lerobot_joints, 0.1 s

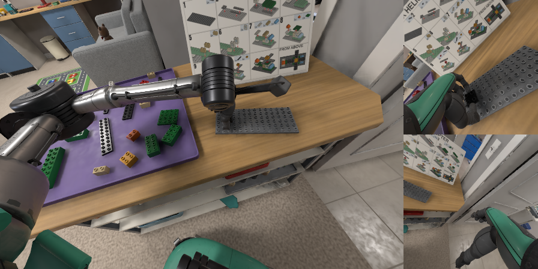R joints 93 86 -17 130 -80 107 -136, 390 -303 278, 0 0 -100, 100 -1 0, 96, tips 15 -12 123, 21 106 124, 4 106 125, -13 107 122, -28 104 102. L joints 95 45 -78 125 44 -98 89, 528 109 15, 0 0 -100, -96 -27 0, 16, tips 18 -25 107, 19 -67 108, 7 -45 63, -10 -42 56, -22 -42 51. Torso joints 87. Base. Camera 233 32 347, 53 30 -79, 34 -93 -13
{"right_j1.pos": 93.0, "right_j2.pos": 86.0, "right_j3.pos": -16.5, "right_j4.pos": 130.4, "right_j5.pos": -80.3, "right_j6.pos": 106.5, "right_j7.pos": -135.9, "right_grip.pos": 100, "right_thumb_x.pos": 15.0, "right_thumb_y.pos": -12.0, "right_thumb_z.pos": 123.1, "right_index_x.pos": 21.1, "right_index_y.pos": 105.7, "right_index_z.pos": 124.2, "right_middle_x.pos": 3.9, "right_middle_y.pos": 106.3, "right_middle_z.pos": 125.3, "right_ring_x.pos": -12.5, "right_ring_y.pos": 106.7, "right_ring_z.pos": 121.6, "right_little_x.pos": -28.2, "right_little_y.pos": 104.4, "right_little_z.pos": 102.2, "left_j1.pos": 95.4, "left_j2.pos": 45.2, "left_j3.pos": -78.0, "left_j4.pos": 125.4, "left_j5.pos": 44.4, "left_j6.pos": -98.3, "left_j7.pos": 89.4, "left_grip.pos": 16, "left_thumb_x.pos": 17.6, "left_thumb_y.pos": -25.2, "left_thumb_z.pos": 107.0, "left_index_x.pos": 18.7, "left_index_y.pos": -67.0, "left_index_z.pos": 107.8, "left_middle_x.pos": 6.7, "left_middle_y.pos": -44.9, "left_middle_z.pos": 62.7, "left_ring_x.pos": -10.3, "left_ring_y.pos": -42.1, "left_ring_z.pos": 55.9, "left_little_x.pos": -21.9, "left_little_y.pos": -41.6, "left_little_z.pos": 50.7, "t1.pos": 87.5, "forward.pos": 0.0, "left.pos": 0.0, "turn_left.pos": 0.0}

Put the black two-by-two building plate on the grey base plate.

{"right_j1.pos": 93.0, "right_j2.pos": 86.0, "right_j3.pos": -16.5, "right_j4.pos": 130.4, "right_j5.pos": -80.3, "right_j6.pos": 106.5, "right_j7.pos": -135.9, "right_grip.pos": 100, "right_thumb_x.pos": 14.9, "right_thumb_y.pos": -12.0, "right_thumb_z.pos": 123.1, "right_index_x.pos": 21.1, "right_index_y.pos": 105.6, "right_index_z.pos": 124.3, "right_middle_x.pos": 3.9, "right_middle_y.pos": 106.3, "right_middle_z.pos": 125.3, "right_ring_x.pos": -12.6, "right_ring_y.pos": 106.7, "right_ring_z.pos": 121.6, "right_little_x.pos": -28.2, "right_little_y.pos": 104.3, "right_little_z.pos": 102.2, "left_j1.pos": 94.6, "left_j2.pos": 45.8, "left_j3.pos": -78.5, "left_j4.pos": 125.3, "left_j5.pos": 43.5, "left_j6.pos": -97.3, "left_j7.pos": 89.2, "left_grip.pos": 1, "left_thumb_x.pos": 18.2, "left_thumb_y.pos": -36.0, "left_thumb_z.pos": 102.2, "left_index_x.pos": 19.9, "left_index_y.pos": -56.1, "left_index_z.pos": 103.0, "left_middle_x.pos": 6.7, "left_middle_y.pos": -45.0, "left_middle_z.pos": 62.7, "left_ring_x.pos": -10.5, "left_ring_y.pos": -42.3, "left_ring_z.pos": 55.7, "left_little_x.pos": -21.3, "left_little_y.pos": -41.1, "left_little_z.pos": 51.5, "t1.pos": 87.5, "forward.pos": 0.0, "left.pos": 0.0, "turn_left.pos": 0.0}
